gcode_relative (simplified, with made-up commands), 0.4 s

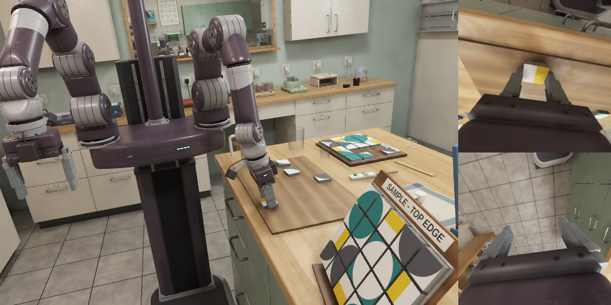R 424 -244 231, 0 0 -100, 0 100 0, 94. L 310 292 26, 0 21 -98, -100 2 1, 46. Base. Camera 1134 22 515, -92 18 -35, 23 97 -9

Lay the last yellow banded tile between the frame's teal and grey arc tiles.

T2 G91 G1 X-0.4 Y0.5 Z1.0 A0.1 B-0.5 C0.0 S38.2
